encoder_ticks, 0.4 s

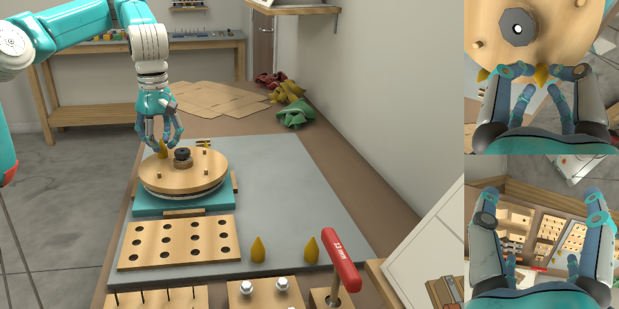R joints 116 50 -77 96 121 -97 -17, 404 -110 321, 0 0 -100, 0 100 0, 126, tips 0 -73 123, 72 0 123, 0 72 123, -72 0 123. L joints 28 101 -30 134 -84 79 -33, 298 400 101, 0 0 -100, 17 -98 0, 30, tips 0 22 122, 21 0 122, 0 -22 122, -21 0 121. Torso joints 443. Base. Camera 732 -188 425, -37 82 -45, 92 40 -2
3367,2615,1175,3137,3422,948,1850,126,0,-73,123,72,0,123,0,72,123,-72,0,123,2372,3197,1710,3577,1089,2952,1672,30,0,22,122,21,0,122,0,-22,122,-21,0,121,443,0,0,2048

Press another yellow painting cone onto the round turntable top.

3367,2615,1175,3137,3422,948,1850,126,0,-73,123,72,0,123,0,72,123,-72,0,123,2394,3257,1742,3543,1176,2966,1737,35,0,23,123,24,0,123,0,-24,123,-24,0,122,443,0,0,2048
